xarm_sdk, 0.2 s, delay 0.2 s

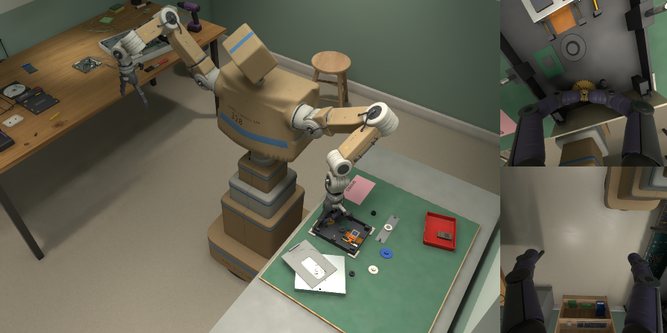R 309 -469 267, 0 0 -100, 0 100 0, 126, tips 0 -74 146, 0 74 147. L 212 476 27, 0 0 -100, 93 -36 0, 7, tips 0 13 130, 0 -11 131. Base. Camera 1236 888 1386, -56 -44 -70, -60 80 -2
right.set_servo_cartesian([308.9, -468.6, 267.5, 180.0, -0.1, 180.0])
right.set_gripper_position(850)
right.move_thumb(0.0, -74.4, 146.1)
right.move_index(0.0, 73.6, 146.7)
left.set_servo_cartesian([211.5, 475.6, 27.4, -179.8, 0.1, 69.0])
left.set_gripper_position(49)
left.move_thumb(0.0, 12.9, 129.7)
left.move_index(0.0, -11.0, 130.6)
base.move(0.0, 0.0, 0.0)

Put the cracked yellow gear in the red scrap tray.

right.set_servo_cartesian([309.0, -468.3, 267.6, 180.0, -0.1, 180.0])
left.set_servo_cartesian([210.5, 478.2, 68.6, -179.8, 0.1, 69.2])
left.set_gripper_position(21)
left.move_thumb(0.0, 10.9, 128.8)
left.move_index(0.0, -8.8, 129.7)
base.move(-0.1, 0.0, 0.0)
